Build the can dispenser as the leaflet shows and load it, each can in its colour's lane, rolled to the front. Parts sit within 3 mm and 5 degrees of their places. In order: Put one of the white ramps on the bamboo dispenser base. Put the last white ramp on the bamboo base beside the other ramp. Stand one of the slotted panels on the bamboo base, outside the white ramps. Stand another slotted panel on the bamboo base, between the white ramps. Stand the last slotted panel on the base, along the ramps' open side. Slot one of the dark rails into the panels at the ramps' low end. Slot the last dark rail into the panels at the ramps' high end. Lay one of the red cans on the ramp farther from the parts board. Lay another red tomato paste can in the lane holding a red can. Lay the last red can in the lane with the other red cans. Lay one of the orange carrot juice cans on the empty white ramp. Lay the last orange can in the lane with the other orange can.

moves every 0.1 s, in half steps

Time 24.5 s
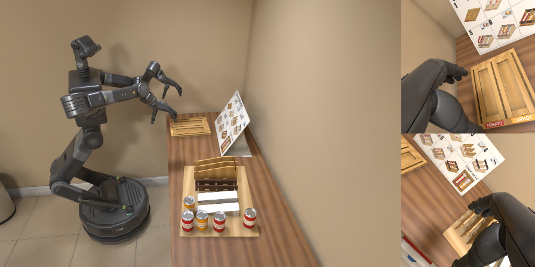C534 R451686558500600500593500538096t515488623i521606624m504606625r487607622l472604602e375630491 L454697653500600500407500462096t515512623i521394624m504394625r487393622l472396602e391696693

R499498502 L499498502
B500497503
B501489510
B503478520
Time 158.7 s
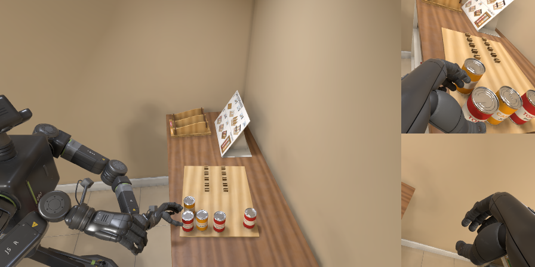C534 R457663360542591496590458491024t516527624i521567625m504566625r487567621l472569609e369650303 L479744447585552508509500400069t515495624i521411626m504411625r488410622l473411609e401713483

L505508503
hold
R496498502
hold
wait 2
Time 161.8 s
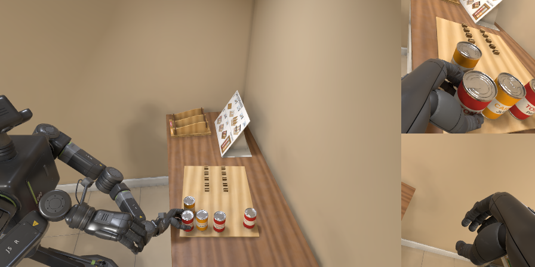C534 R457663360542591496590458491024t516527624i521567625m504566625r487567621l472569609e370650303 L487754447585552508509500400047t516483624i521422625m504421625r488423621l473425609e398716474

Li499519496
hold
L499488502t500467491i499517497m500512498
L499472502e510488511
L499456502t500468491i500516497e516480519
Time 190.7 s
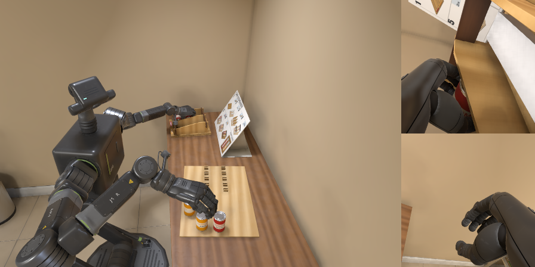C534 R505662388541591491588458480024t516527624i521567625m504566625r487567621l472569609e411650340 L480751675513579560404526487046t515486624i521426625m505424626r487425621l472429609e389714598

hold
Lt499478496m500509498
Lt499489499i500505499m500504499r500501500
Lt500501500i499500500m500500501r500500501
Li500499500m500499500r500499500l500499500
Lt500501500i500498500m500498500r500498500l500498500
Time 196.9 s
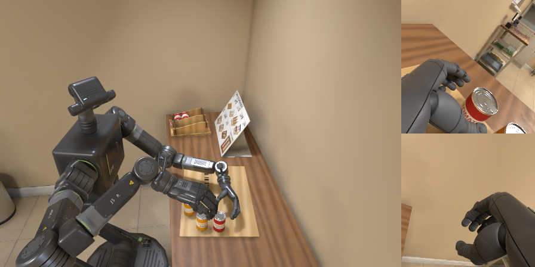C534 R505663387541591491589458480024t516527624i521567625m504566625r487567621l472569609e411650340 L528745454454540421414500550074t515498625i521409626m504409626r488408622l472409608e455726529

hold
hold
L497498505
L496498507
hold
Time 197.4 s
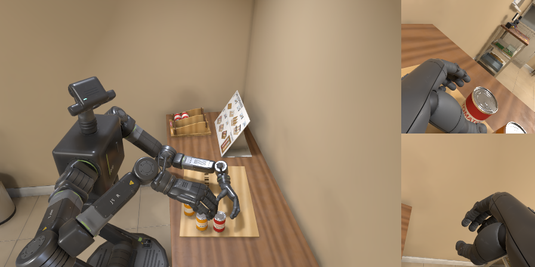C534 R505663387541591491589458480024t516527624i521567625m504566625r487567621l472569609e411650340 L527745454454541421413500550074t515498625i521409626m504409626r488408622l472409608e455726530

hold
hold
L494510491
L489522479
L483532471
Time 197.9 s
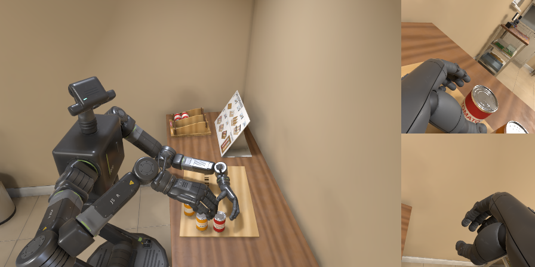C534 R505663387541591491589458480024t516527624i521567625m504566625r487567621l472569609e411650340 L527747453454541421413500550074t515498625i521409626m504409626r488408622l472409608e455727529

L483534471
L482530475
L486524480
L490514489
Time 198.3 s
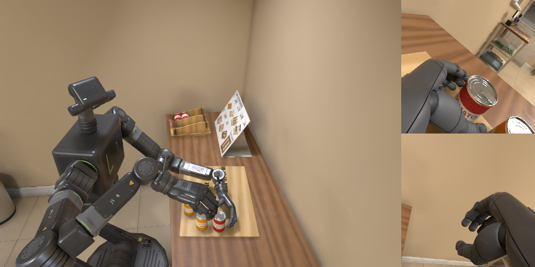C534 R505663387541591491589458480024t516527624i521567625m504566625r487567621l472569609e411650340 L524753447454541421413500550074t515498625i521409626m504409626r488408622l472409608e453729525

hold
hold
Lt500498500i500501500m500502500r500503500l500503501
Lt500492500i500507500m500508500r500508500l500509501
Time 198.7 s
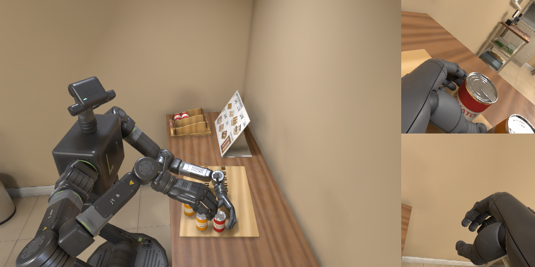C534 R505663387541591491589458480024t516527624i521567625m504566625r487567621l472569609e411650340 L523754447454541421413500550072t515497625i521410626m504410626r488410622l473411609e452729525

Lt500489500i500511500m500512500r500512500l500512500
Lt500489500i500510500m500512500r500512500l500509499
Lt500490500i500511500m500511500r500511500l500502499
Lt500492500i500505500m500506500r500505500l500503500
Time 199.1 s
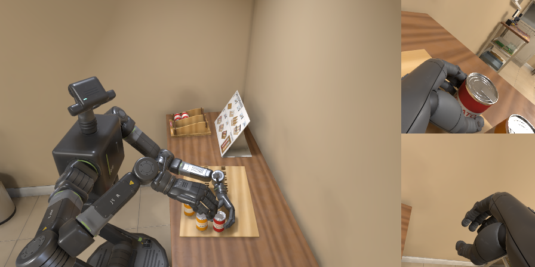C534 R505663387541591491589458480024t516527624i521567625m504566625r487567621l472569609e411650340 L523754447454541421413500550049t515487625i521423626m504423626r488423622l473421609e452729525

Lt500502500i500506500m500499500r500499500
Lt500488498i500505499m500504498r500502500l500505500
Lt501474495i500512498m500508498r500503499
Lt503463490i499517496m500511497r500505499
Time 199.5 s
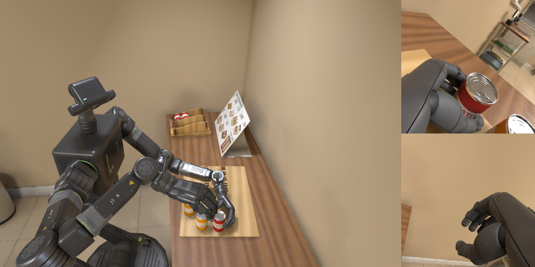C534 R505663387541591491589458480024t516527624i521567625m504566625r487567621l472569609e411650340 L523754447454541421413500550047t515486624i521425626m504423626r487424622l473426609e452729525

Lr500505499
Lt502464490i499520495m500514497l500504500
Lt501465491i500520495
Lt500468492i500518496m501513497
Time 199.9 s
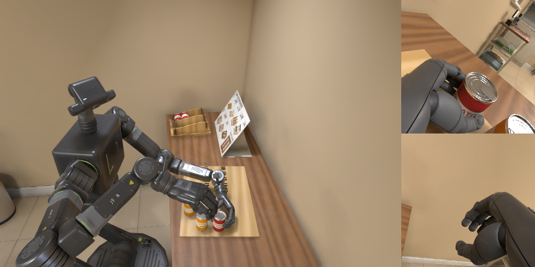C534 R505663387541591491589458480024t516527624i521567625m504566625r487567621l472569609e411650340 L523754447454541421413500550045t516485624i521425625m504424626r487424621l472430609e452729525

Lt500470493i500516496m501511497
Lt499474494i500514497m501510497r501503500
L499486502t499478496i500512498m500509498
L499468502t499479496i500511498m500508498
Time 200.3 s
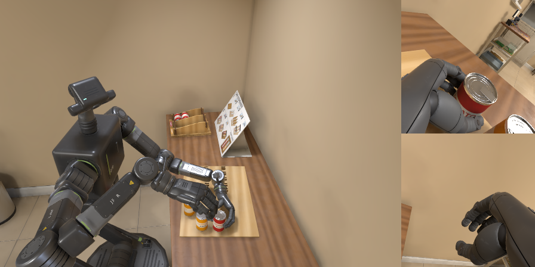C534 R505663387541591491589458480024t516527624i521567625m504566625r487567621l472569609e411650340 L523753447454541421413500550046t515486624i521426625m504424626r488424622l472430609e452729525

L498450520504498498500
L491444550516496493500t500479496i499510498
L486448585525492489500t500477496i499512498m500509498e486508592
L481454605532490486500t501474495i499513498m500510498r500504499e485500610
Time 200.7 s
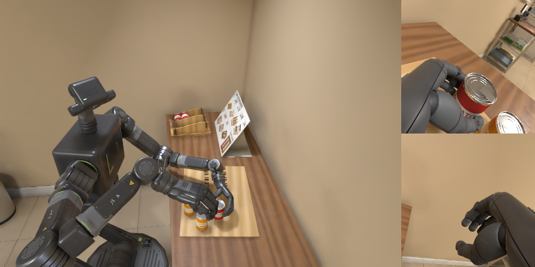C534 R505663387541591491589458480024t516527624i521567625m504566625r487567621l472569609e411650340 L522744458460552425411498546046t515486624i521426625m504424626r488424622l472430609e450731535

L481462612533490487500t501473494i500514497e484492607
L480464614536490487500
L482464615536490487500t501474495
L480464614536490487500
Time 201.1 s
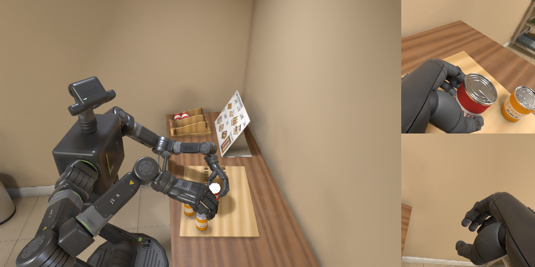C534 R505663387541591491589458480024t516527624i521567625m504566625r487567621l472569609e411650340 L519738480471572437408496539046t515486624i521426625m504424626r487424622l472430609e447728556

L480464614534490486500i500512498
L482466615534490486500
L481468617533490487500t500475495m501509498
L481472617532490489500
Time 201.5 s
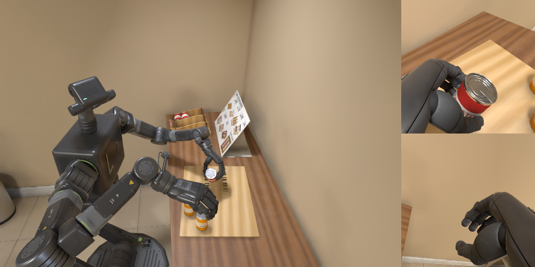C534 R505663387541591491589458480024t516527624i521567625m504566625r487567621l472569609e411650340 L515733503482587454405497531046t515486624i521426626m504424626r487424622l472430609e442722572

L481474617531490488500
L483476616530490490500
L481480617527490490500
L482482618525490489500t500476496
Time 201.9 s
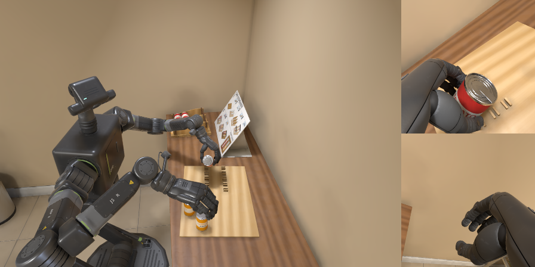C534 R505663387541591491589458480024t516527624i521567625m504566625r487567621l472569609e411650340 L512729526491595471403498523046t515486624i521426626m504424626r487424622l472430609e434715586

L481484617524490491500
L482484615521488492500
L482488615521488492500
L482492618519490493500
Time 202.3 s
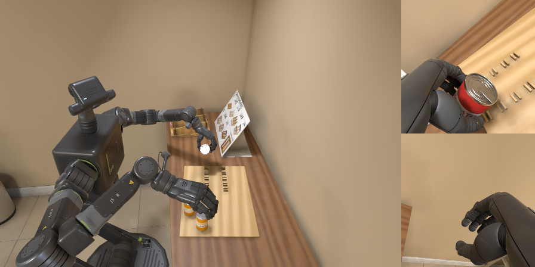C534 R505662387541591491589458480024t516527624i521567625m504566625r487567621l472569609e411650340 L509727550499599485401501515046t515486624i521426626m504424626r487424622l472430609e423706598

L483492616516490493500
L482494618514490492500
L483496621514488492500e431438537
L481498620513488494500e437446527
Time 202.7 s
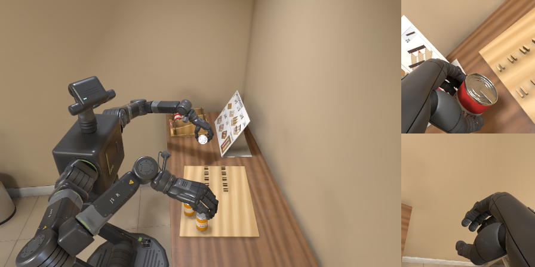C534 R505662387541591491589458480024t516527624i521567625m504566625r487567621l472569609e411650340 L506727574505600494401505509046t515486624i521426626m504424626r487424622l472430609e409694606

L483498616512488496500i499511498e447474515
L483498616513490494500
L484498619513490494500
L484496619513488494500t501476496
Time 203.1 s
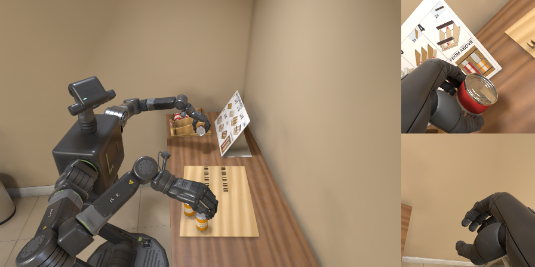C534 R505662387541591491588458480024t516527624i521567625m504566625r487567621l472569609e411650340 L503727597509600502400509502046t515486624i521426626m504424626r487424622l472430609e399694608

L483496616513488494500
L483498616513488494500
L482498618513490494500
L485498617513490494500
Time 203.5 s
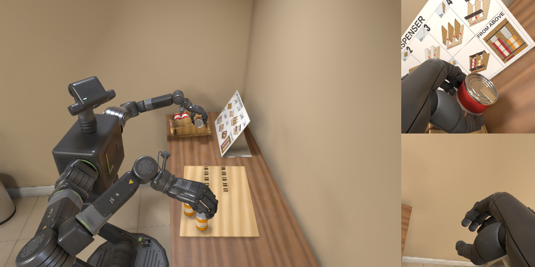C534 R505662388541591491588458480024t516527624i521567625m504566625r487567621l472569609e411650340 L499727621513599511401513496046t516486625i521426626m504424626r487424622l472430609e394698606

L483498616513488494500
L484496615513488494500
L483496616513488494500e501492503
L486496616513490494500e506484506
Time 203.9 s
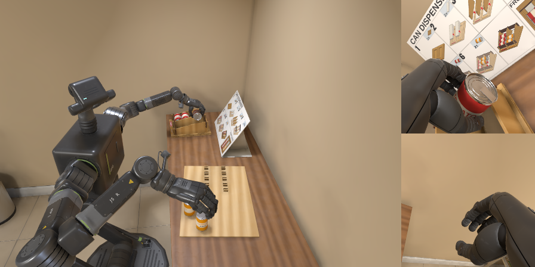C534 R505662388541591491588458480024t516527624i521567625m504566625r487567621l472569609e411650340 L496727644516597520402518489046t516486625i521426626m504424626r487424622l472430609e394699606

L486498616513490494500
L485496617513488494500t499477496m500508498
L485496610513488494500
L487496602513490494500
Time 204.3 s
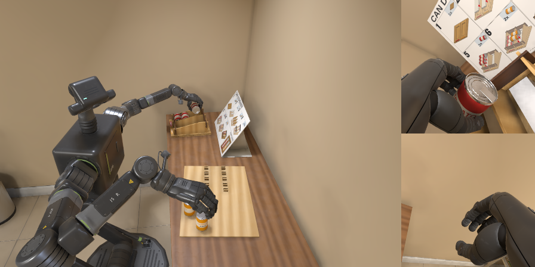C534 R505662388541591491588458480024t516527624i521567625m504566625r487567621l472569609e411650340 L493727667518594529404523484046t515486625i521426626m504424626r487424622l472430609e398696607

L490502578510492495500
L493510550
L498514522
L500508507503498499500
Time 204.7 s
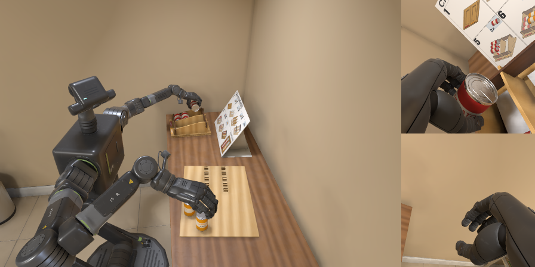C534 R505662388541591491588458480024t516527624i521567625m504566625r487567621l472569609e411650340 L492730677518593532405525482046t515486625i521426626m504424626r487424622l472430609e402694607

hold
L500496496
hold
hold
L500496496
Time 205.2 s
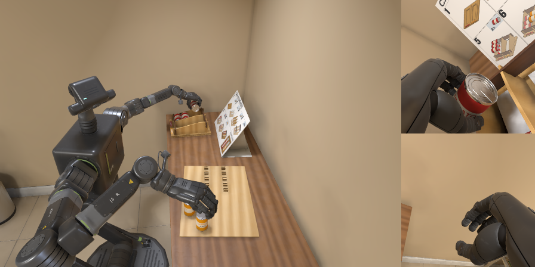C534 R505662388541591491588458480024t516527624i521567625m504566625r487567621l472569609e411650340 L492730677519592533405526481046t515486625i521426626m504424626r487424622l472430609e402695607

L500496493500502500500
hold
hold
L501494498
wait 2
